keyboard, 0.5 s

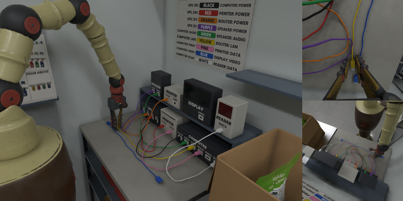R -193 639 1122, -5 100 5, -75 -1 -66, 21. Base. Camera 660, 0 40 92, 100 0 0

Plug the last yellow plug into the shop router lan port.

> d1 w1 x14
